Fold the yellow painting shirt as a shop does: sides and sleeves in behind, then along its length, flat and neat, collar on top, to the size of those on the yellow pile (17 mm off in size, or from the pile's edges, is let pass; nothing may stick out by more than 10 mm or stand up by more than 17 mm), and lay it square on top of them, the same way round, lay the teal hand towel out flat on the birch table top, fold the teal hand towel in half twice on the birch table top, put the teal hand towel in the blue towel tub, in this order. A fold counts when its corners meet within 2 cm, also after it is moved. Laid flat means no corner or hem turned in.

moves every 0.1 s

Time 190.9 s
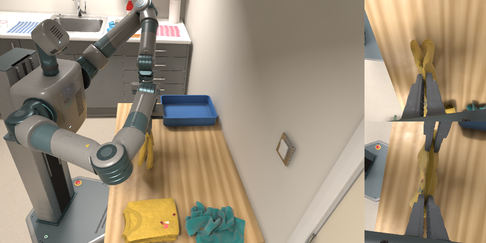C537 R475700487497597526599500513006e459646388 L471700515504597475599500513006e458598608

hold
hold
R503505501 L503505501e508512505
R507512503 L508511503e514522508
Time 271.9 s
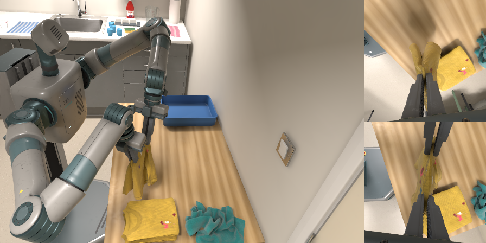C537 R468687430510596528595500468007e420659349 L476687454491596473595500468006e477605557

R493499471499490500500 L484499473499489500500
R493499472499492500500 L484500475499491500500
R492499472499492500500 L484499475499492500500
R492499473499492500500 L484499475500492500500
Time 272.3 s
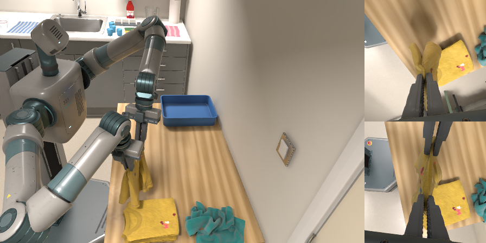C537 R466687419507596529598500478007e412661345 L471687445494596472598500478006e474602548

R492499473500492500500 L484499475500492500500e488491471
R492499473500492500500 L484500476500492500500
R491500474500492500500 L484499476499492500500
R491500475499492500500e481500493 L484500477499492500500
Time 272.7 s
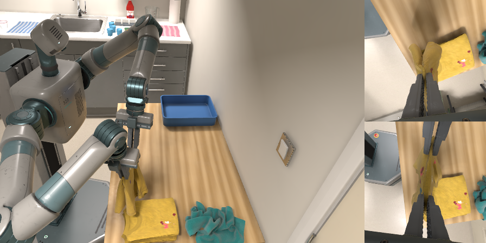C537 R463687410504595529599500488007e405662342 L465687436496596472599500488006e469598538

R491500476499492500500 L485500477500492500500
R491500477499492500500 L484500478500492499500
R491500477500492500500 L484500478500492500500
R491500478500492500500 L484500479499492500500
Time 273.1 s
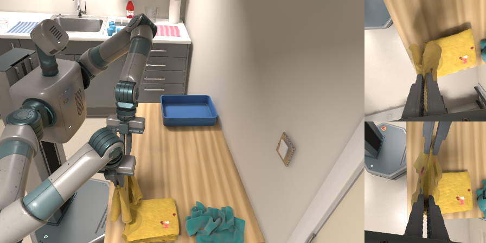C537 R460688401501596530600499497007e398662339 L460688428499596472600500497006e464596529

R491500479499491500500 L484500479499492500500
R491501481499491500500 L484501480500492500500
R490501481499492500500 L484501480500492500500
R490501482500492500500 L484501480500492500500
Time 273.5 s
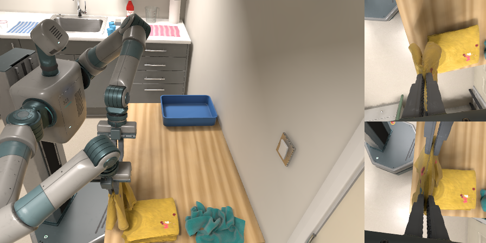C537 R457689394498596529600500507007e393663338 L455688420502596472600500507006e458594521

R490500484500493500500 L484501482500492500500
R493500490500494500500 L488500488
R496499495499497500500 L494499495499497499500
hold
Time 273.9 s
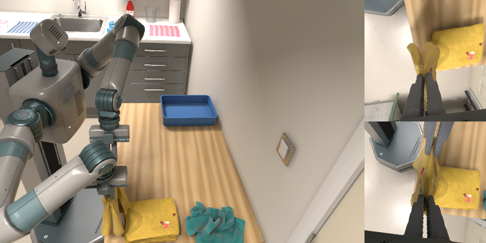C537 R455689390497596529599500513007e390663338 L451689416504596472599500513006e453593515

hold
R499499502
hold
hold
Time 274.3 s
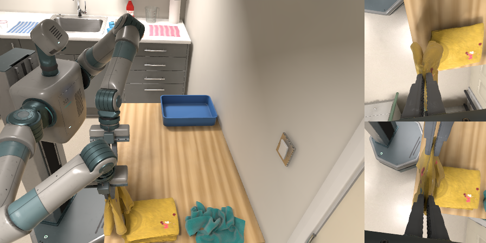C537 R455689390496596529599500513007e390663338 L451689416504596471599500513006e453592515

hold
R500499503 L499499503
hold
hold
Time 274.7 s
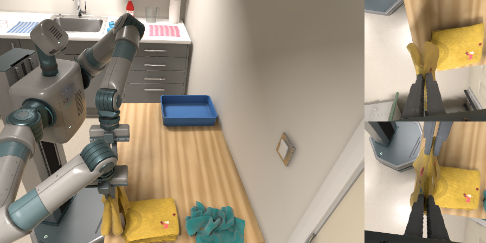C537 R455689391496596529599500513007e390663338 L451689417504596471599500513006e453592515

hold
hold
hold
hold
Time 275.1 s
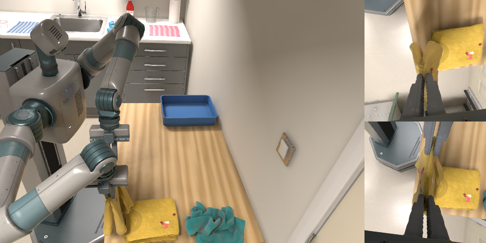C537 R455689391496596529599500513007e390663338 L451689417504596471599500513006e453592515

hold
hold
hold
hold
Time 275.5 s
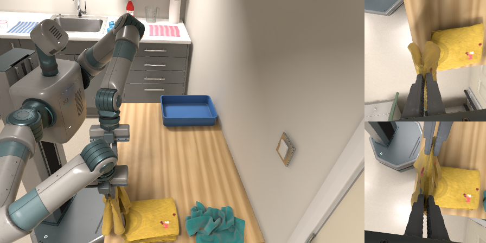C537 R455689391496596529599500513007e390663338 L451689417504596471599500513006e453592515

hold
hold
hold
hold
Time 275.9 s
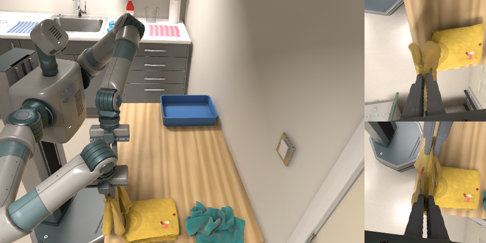C537 R455689391496596529599500513007e390663338 L451689417504596471599500513006e453592515

hold
R501502502 L502502502
R504505502 L504505502
R507508503 L507508503
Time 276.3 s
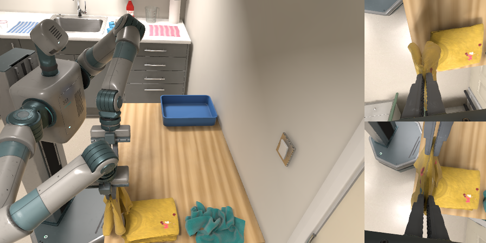C537 R456690391497596529599500513007e391664338 L452690417504596471599500513006e454593515

R508509503 L508509503
R509510503 L509510503
R510511503 L510511503
R511512503 L512512503
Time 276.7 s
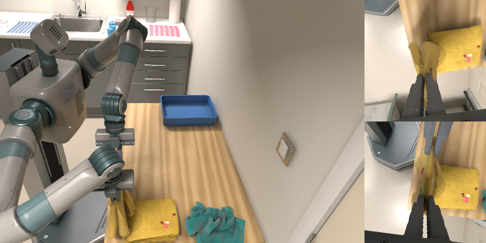C537 R459694392496596529599500513007e393665338 L456694417504596471599500513006e456595515

R513512503 L513513504e507510497
R514513503 L514513504
R516514503 L515514504
R517516504e510505503 L517516504
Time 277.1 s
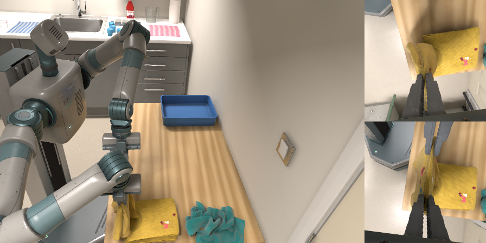C537 R465699392496596529599500513007e396667339 L461699418504596471599500513006e458598515

R520518505 L520518505
R522519505 L522519505
R523519505 L523519505
R524519505 L524519505
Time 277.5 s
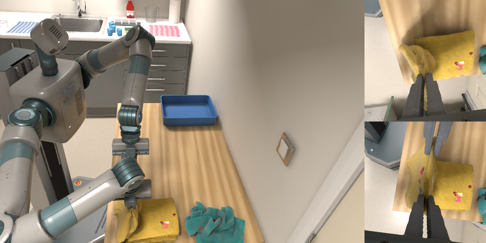C537 R473706393496596529599500513007e402669341 L469706419504596471599500513006e463603515

R524519505 L524519505
R523518505 L523519505
R523518505 L522518505
R521517505500500501500 L522517505500499502500
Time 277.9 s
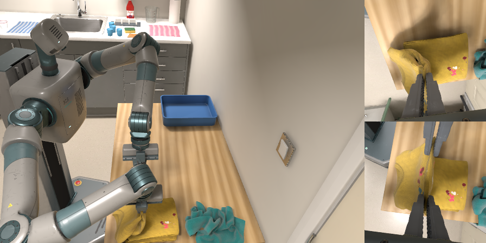C537 R481713394496596529599500513007e408673343 L477713420504596471599500513006e468609516

R520516504499500503500 L521516505500499504500
R520515504499500505500 L520516505499499505500
R520514505499500505500 L519515505499500505500
R519514505499500505500 L519514505499500505500
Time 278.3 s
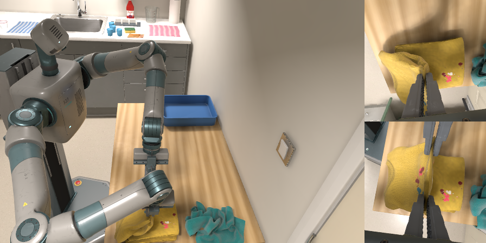C537 R489719395490595529599506513007e416675347 L485719421498596471599506513006e475618518

R518513504499500505500 L519513504499500505500
R518513504499500505500 L518513504499500505500
R518513504498500505500 L517513504499500506500
R517513504498500505500e525497516 L516513504499500506500
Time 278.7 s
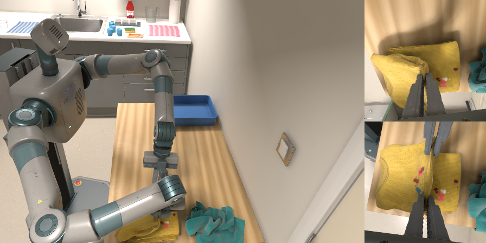C537 R495724396484595528598513513007e425677353 L492724422491595470598513513006e480628520

R516512504498500505500e525493516 L516513504498500506500
R515511503499500506500e523492516 L515512504498500506500
R514511503499500506500e525493518 L514511504498500506500
R513511503499500506500e526492519 L513511503499500506500
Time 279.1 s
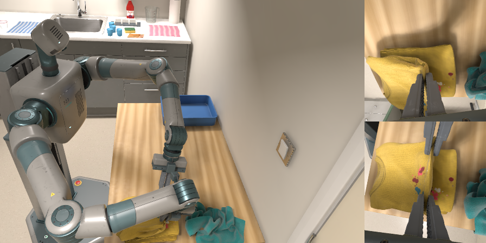C537 R501729397477593527597520513007e433675358 L497728423484594469597521513006e484638522

R513511503498500506500e526495521 L513511503499500506500
R512510503498500506500e525499522 L512510503499499506500
R511510503498500506500e526498523 L512510503499499507500
R511510503499500506500e526496524 L511510503499500507500
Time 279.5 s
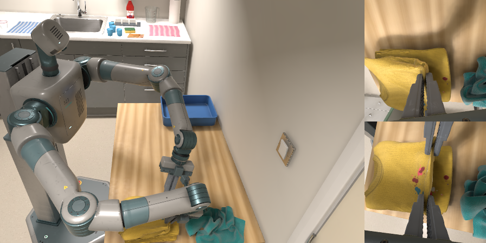C537 R505733398469592526595528513007e441674364 L502732423477592468595529513006e485647522

R511509503499500506500e527496526 L511510502499500507500
R510509503498500507500e525498528 L510509502499500506500
R509508502498500506500e526498528 L509509503499500506500
R506505502 L505506503499500504500
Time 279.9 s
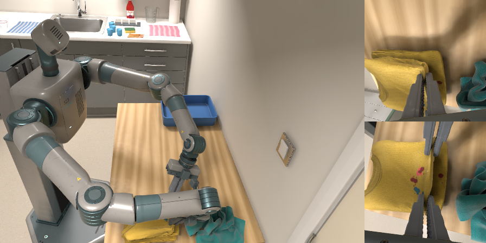C537 R509736398462589525592536512007e449672372 L506736424469589467592536512006e485655519

hold
hold
hold
hold
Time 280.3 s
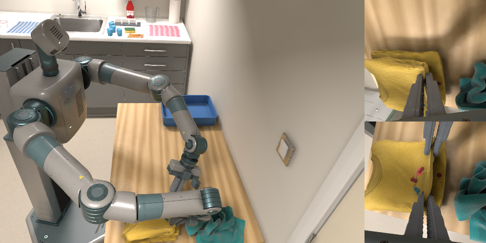C537 R510737398462589524592536512007e450672373 L506737424468589467592537512006e485657519

R499499501500500501500
hold
hold
hold
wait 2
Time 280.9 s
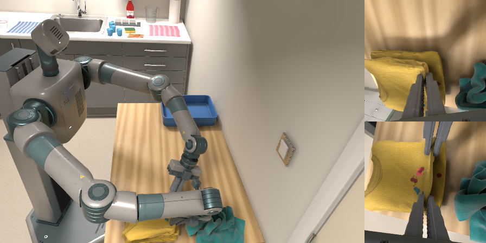C537 R510737398461589525592537512007e451672374 L506737424469589467592537512006e485657519

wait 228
R500498502500500500505 L500498502500500500503
R501498502500500500510 L501498502500500500510
R502498502 L502498502
R502498502500500500508 L502498502500500500509
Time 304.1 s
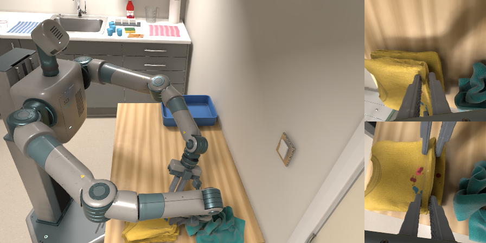C537 R510737398461589525592537512017e451672375 L507736424468589467592537512016e485657519

R502497502 L502497502
R502496502500500500510 L502497502499500500510
R503496502 L503496502
R503496503500500500510 L504496503500500500510
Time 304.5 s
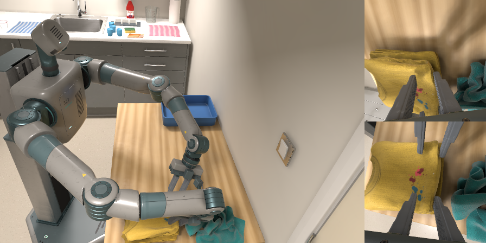C537 R511736398461589525592537512035e452671376 L508736424468589467592537512035e485658519

R504496503 L504495502
R504495502499500500510 L504495502500500500510
R504494501 L503494502
R502493502 L503493503
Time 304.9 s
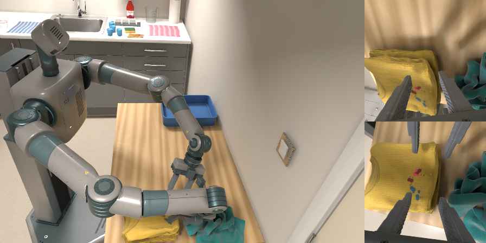C537 R513735399461589525592537512055e454671378 L510734424468589467592538512055e485658518

R501491501500499498500 L501492504500500498500
R501490499501500497500 L500491505500500497500
R501488496501500496500 L499488507501500496500
R501486494501500496503 L498486509501500496503
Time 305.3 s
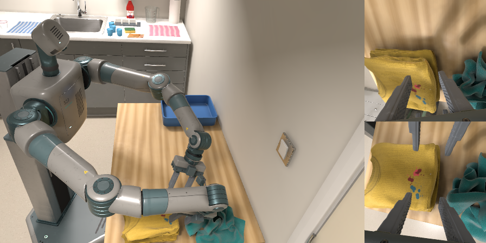C537 R514732398463589525593535512055e453669377 L510732426471590467593535512055e486655520

R501483491500500496500 L498483512501500496500
R501481488500500496500 L498481515500500496500
R502478486501500496500 L497479517500500496500
R502476484501500496500 L496477519500500496500
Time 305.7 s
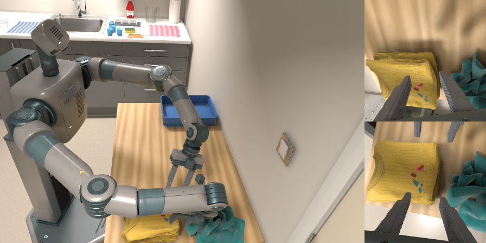C537 R515726394467591525594530513058e451666374 L510726430475591467595530513058e487647526

R502475482501500496500 L496475520501500496500e500473518
R501476482500500496503e498484498 L496475520501500497503
R500482488500500497500 L497482515
R499490494 L497490509
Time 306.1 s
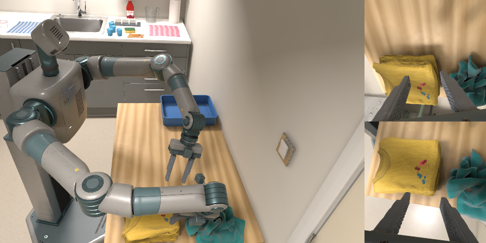C537 R516718388472592526596526513061e449661372 L509718436479592468596526513061e487637533

L498497504500500500500
hold
L499499501
hold
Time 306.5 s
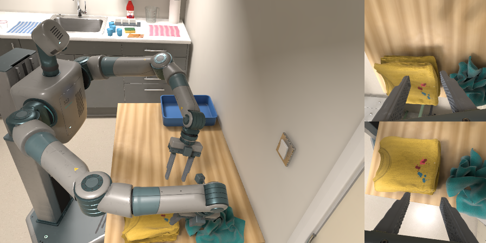C537 R516718387472592526596526513061e449660372 L509718437479592468596526513061e487637534

hold
hold
hold
L512503506498500494494
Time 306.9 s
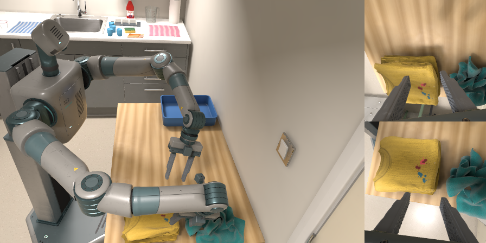C537 R516718387472592526596526513061e449660372 L509717437479592468596526513059e487637534

L525507510496499489489
L534511513494499486500
L534513512493499485495
L531514509494499484500
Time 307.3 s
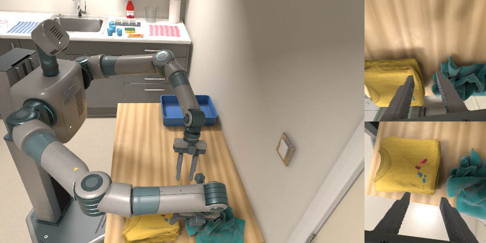C537 R516718387472592526596526513061e449660372 L521722440495592461599511513045e489636540

L526515506494499484500
L520515503494499487500
L516517502495499490497
L514519501495499493500
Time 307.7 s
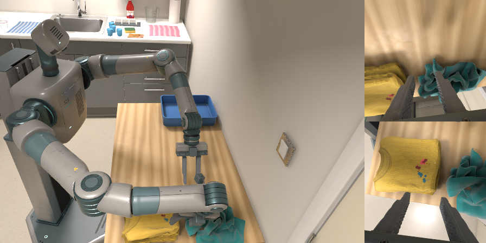C537 R516718387472592526596526513061e449660372 L528728441509589455599497514042e489637544

L512521499495499494500
L511523498496498494500
L509524495496498493500
L507525493496499493500e501512487
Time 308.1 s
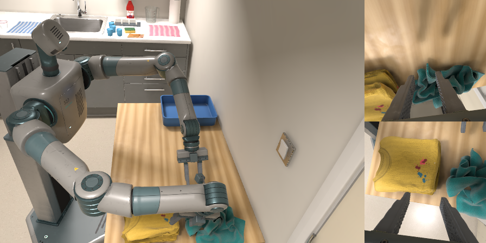C537 R516718387472592526596526513061e449660372 L532736439516586451598491516042e490641543

L505525492496499494497
L503517495497499496500
L501508498
hold
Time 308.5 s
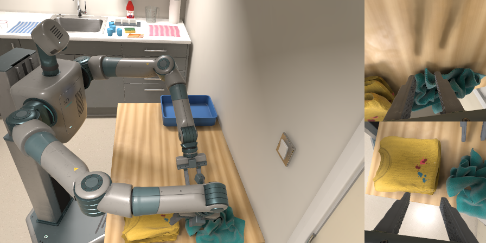C537 R516718387472592526596526513061e449660372 L534742437520583449598487517039e490643540

hold
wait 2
L500505497
L502512493500500499497
L503518488
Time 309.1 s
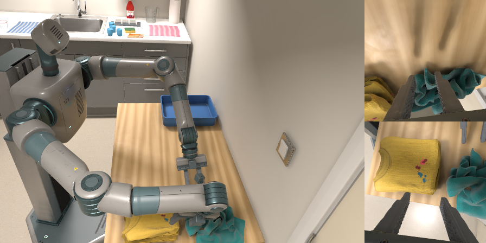C537 R516718387472592526596526513061e449660372 L534744436520583449598487517038e490644538

L504521486
L504520487
L503518489
L502510493
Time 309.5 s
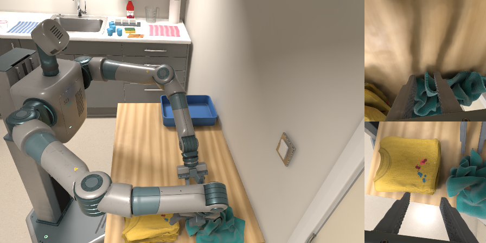C537 R516718387472592526596526513061e449660372 L536751431520583449598487517036e490652533

hold
hold
L498499501499500500490
hold
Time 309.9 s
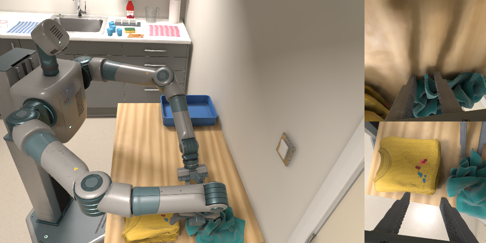C537 R516718387472592526596526513061e449660372 L536752430520583448598487517032e490654532

L499499501
L499499501500500500500
hold
hold
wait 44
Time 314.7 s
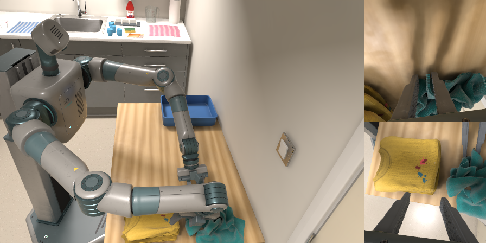C537 R516718387472592526596526513061e449660372 L536753430520583448598487517026e490654533

L499499501500500500490
hold
hold
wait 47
L498498501500500500492
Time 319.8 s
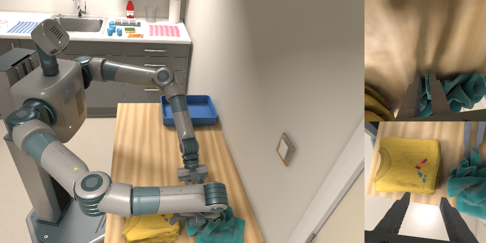C537 R516718387472592526596526513061e449660372 L536753430520583448598487517016e490654533

hold
hold
L499499501
L499499501500500500495
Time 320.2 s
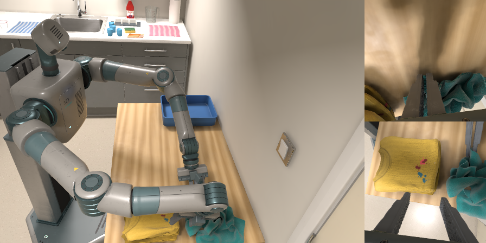C537 R516718387472592526596526513061e449660372 L536752430520583448598487517007e490654533

hold
hold
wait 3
R493491498502500497500 L501489503501499498500
R488484495505501495500 L503479504502499497500
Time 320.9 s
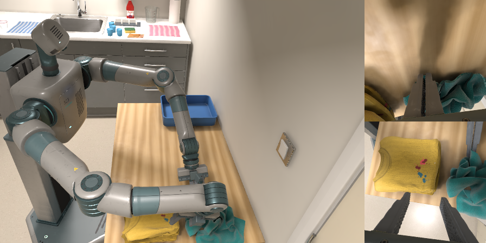C537 R516717387472592526596525513061e448660371 L536752430520583449598487517003e490654532

R484478493507501493500 L504471506503499497500
R483477493508501492500 L503469506503499497500
R484478494508501492500 L504468508503498497500
R486478496508501493500 L505468509503498496500
